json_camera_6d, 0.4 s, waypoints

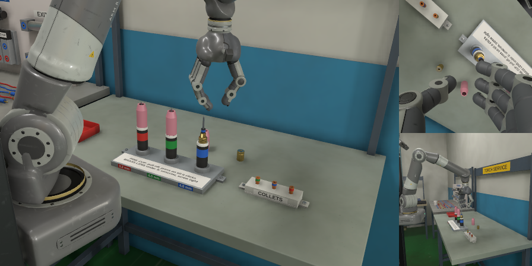R 44 -93 1055, -3 91 42, -99 4 -16, 30, tips 0 -27 176, 30 25 178, 0 26 178, -30 25 178. Camera 570, 3 -91 -41
{"arm": {"position": [0.044, -0.093, 1.055], "rotation": [0.163, 0.416, -0.895, -0.986, 0.043, -0.159], "gripper": 0.030, "thumb": [0.000, -0.027, 0.176], "index": [0.030, 0.025, 0.178], "middle": [0.000, 0.026, 0.178], "ring": [-0.030, 0.025, 0.178]}}

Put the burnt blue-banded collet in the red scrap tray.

{"arm": {"position": [0.012, -0.048, 1.047], "rotation": [0.163, 0.410, -0.897, -0.986, 0.043, -0.159], "gripper": 0.031, "thumb": [0.000, -0.028, 0.175], "index": [0.030, 0.025, 0.178], "middle": [0.000, 0.025, 0.178], "ring": [-0.030, 0.025, 0.178]}}
